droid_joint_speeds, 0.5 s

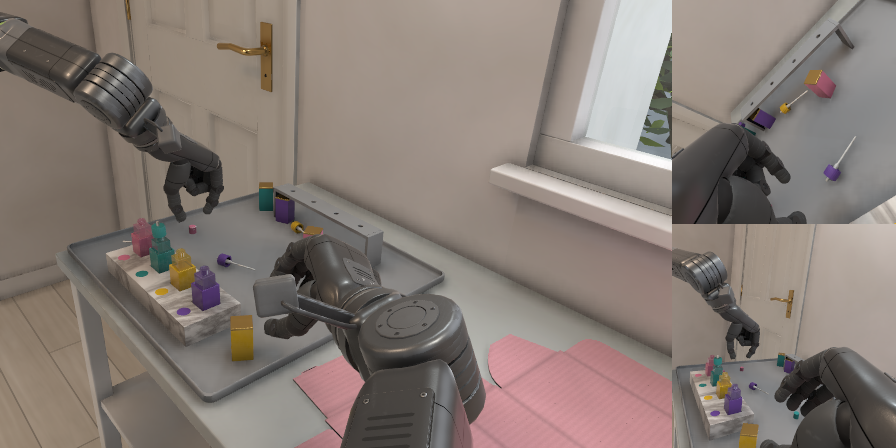R joints 57 78 -54 114 148 -38 -40, 431 -185 158, -9 71 -70, 66 57 50, 36, tips 15 21 124, 21 72 125, 4 72 125, -12 73 122, -28 75 109. L joints 111 40 -103 115 58 -80 78, 523 150 106, 0 13 -99, -100 -1 0, 17, tips 15 -25 124, 15 -70 126, 6 -43 74, -10 -40 66, -22 -39 60. Torso joints 184. Base. Camera 149 -551 472, 62 65 -44, 74 -68 5

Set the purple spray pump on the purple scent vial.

[0.00, 0.00, 0.00, 0.00, 0.00, 0.00, 0.00, 0.62, 0.000, 0.000, 0.000, 0.000, 0.000, 0.000, 0.000, 0.000, 0.000, 0.000, 0.000, 0.000, 0.000, 0.000, 0.000, -0.25, 0.21, 0.13, -0.04, -0.14, 0.31, 0.43, 0.83, 0.000, 0.000, 0.000, 0.000, 0.000, 0.000, 0.000, 0.000, 0.000, 0.000, 0.000, 0.000, 0.000, 0.000, 0.000, 0.000, 0.000, 0.000, 0.000]
